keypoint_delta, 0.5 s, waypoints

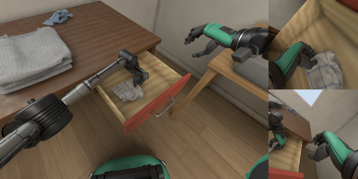R 233 258 376, -24 88 41, -46 -48 75, 42, tips 15 18 124, 21 75 125, 4 75 125, -13 76 122, -28 78 109. L 35 518 388, -19 97 -15, -74 -24 -62, 16, tips 15 -33 124, 21 -63 125, 4 -64 125, -13 -63 123, -29 -65 110. Base. Head -8 42. Camera 1184, 3 83 56, 100 -3 0

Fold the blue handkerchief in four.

R500499501502504494497500501t500500501i500500499m499500500r500500500l500499500 L504500504489499490525506521t500513501i500489501m500490500r501488499l501489499 B500499500
